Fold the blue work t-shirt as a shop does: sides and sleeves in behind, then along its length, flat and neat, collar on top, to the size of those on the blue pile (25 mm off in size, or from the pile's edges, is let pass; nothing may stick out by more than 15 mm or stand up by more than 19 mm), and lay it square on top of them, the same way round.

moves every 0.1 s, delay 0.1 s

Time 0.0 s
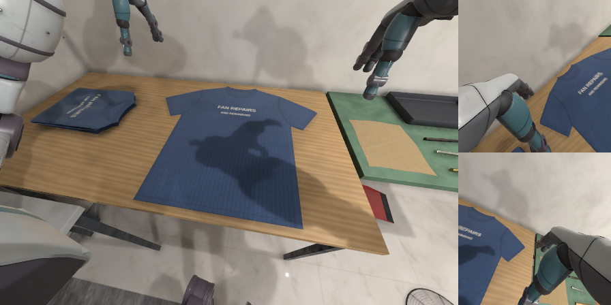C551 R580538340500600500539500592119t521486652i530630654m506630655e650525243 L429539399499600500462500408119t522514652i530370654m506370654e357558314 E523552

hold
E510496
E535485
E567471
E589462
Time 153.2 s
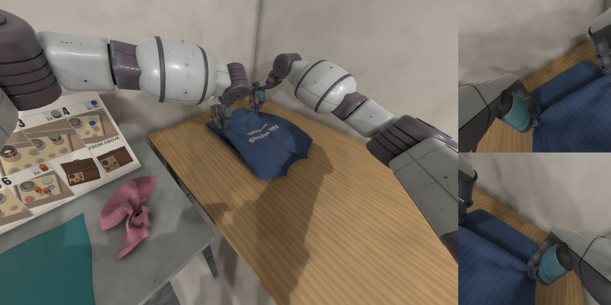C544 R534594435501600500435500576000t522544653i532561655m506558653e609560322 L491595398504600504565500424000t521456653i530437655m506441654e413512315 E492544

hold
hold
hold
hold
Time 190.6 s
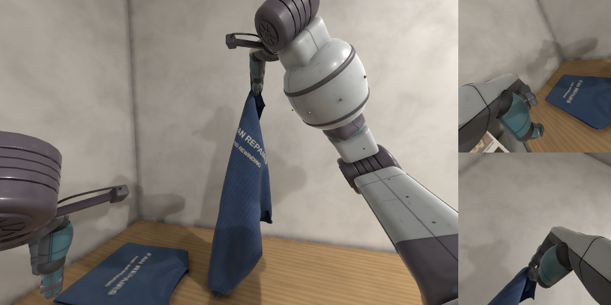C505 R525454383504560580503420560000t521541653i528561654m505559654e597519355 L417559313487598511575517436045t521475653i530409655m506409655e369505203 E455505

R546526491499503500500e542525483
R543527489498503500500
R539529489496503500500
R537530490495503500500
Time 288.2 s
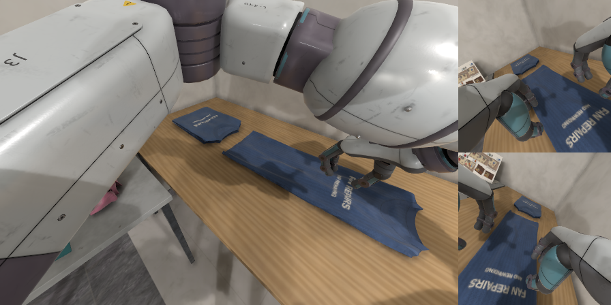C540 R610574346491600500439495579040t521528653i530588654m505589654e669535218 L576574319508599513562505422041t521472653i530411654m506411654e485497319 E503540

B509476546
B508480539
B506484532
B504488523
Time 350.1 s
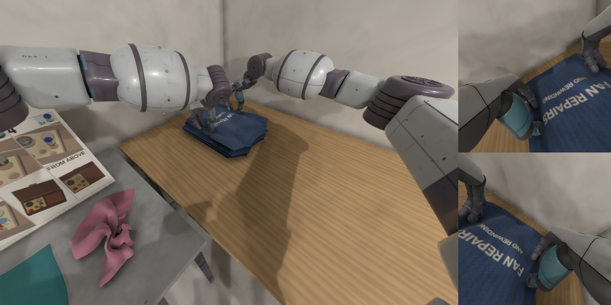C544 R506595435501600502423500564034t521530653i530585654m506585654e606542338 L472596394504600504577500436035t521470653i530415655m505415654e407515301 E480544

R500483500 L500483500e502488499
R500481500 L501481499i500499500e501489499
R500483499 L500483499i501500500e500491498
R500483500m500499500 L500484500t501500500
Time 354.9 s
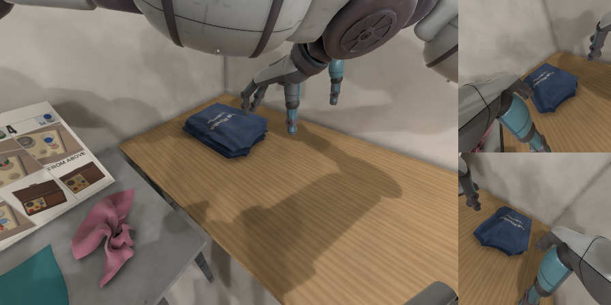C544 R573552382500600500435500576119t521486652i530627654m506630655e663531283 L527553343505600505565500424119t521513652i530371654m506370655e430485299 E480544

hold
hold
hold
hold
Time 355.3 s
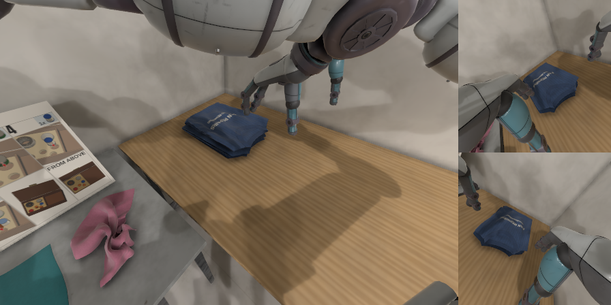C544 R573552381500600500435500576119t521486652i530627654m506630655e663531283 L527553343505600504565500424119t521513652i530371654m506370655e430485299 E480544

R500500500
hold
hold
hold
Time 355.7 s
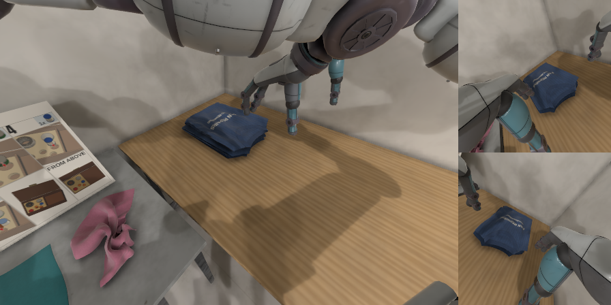C544 R573552381500600500435500576119t521486652i530627654m506630655e663531283 L527553343505600504565500424119t521513652i530371654m506370655e430485299 E480544

hold
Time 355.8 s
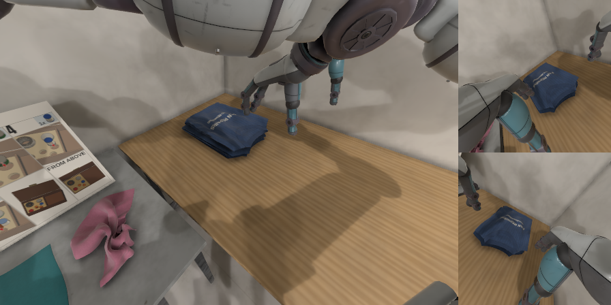C544 R573552381500600500435500576119t521486652i530627654m506630655e663531283 L527553343505600504565500424119t521513652i530371654m506370655e430485299 E480544

hold
hold
hold
hold
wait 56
done
